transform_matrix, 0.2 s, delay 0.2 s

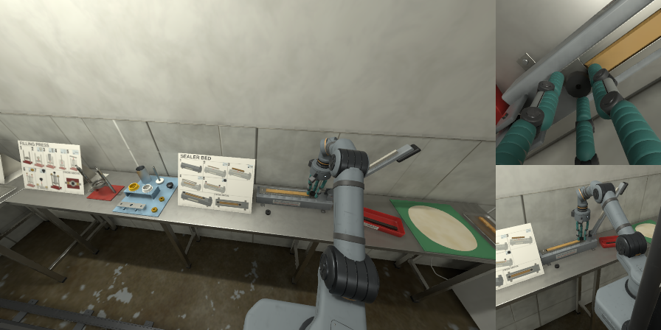R 678 -96 90, 0 0 -100, -8 100 0, 35. Camera 25 180 775, 77 10 -63, 13 -99 0
matrix: -0.997 -0.082 0.005 0.678 -0.082 0.997 -0.003 -0.096 -0.004 -0.004 -1.000 0.090; gripper: 0.035

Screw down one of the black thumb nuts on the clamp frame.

matrix: -0.499 -0.867 0.001 0.678 -0.867 0.499 0.005 -0.096 -0.005 0.002 -1.000 0.091
